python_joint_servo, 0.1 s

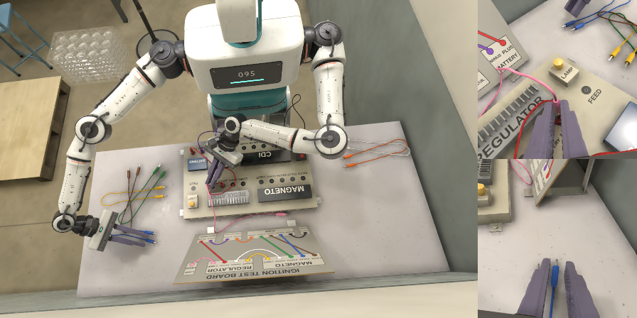R joints 78 53 -113 33 -18 78 69, 551 -427 47, 23 70 -68, 95 -31 0, 22. L joints 80 -1 -107 115 -152 73 89, 366 -168 76, 53 -47 -71, -66 -75 0, 10. Torso joints 337. Base. Camera 653 -1 1017, -37 -6 -93, 6 99 -9
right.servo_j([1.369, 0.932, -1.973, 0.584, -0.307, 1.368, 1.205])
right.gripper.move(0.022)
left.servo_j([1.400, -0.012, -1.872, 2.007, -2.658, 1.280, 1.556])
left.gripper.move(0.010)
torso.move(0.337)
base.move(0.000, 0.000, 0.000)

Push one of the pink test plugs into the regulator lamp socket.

right.servo_j([1.367, 0.931, -1.973, 0.581, -0.306, 1.368, 1.204])
left.servo_j([1.430, 0.005, -1.865, 2.039, -2.636, 1.284, 1.563])
left.gripper.move(0.000)
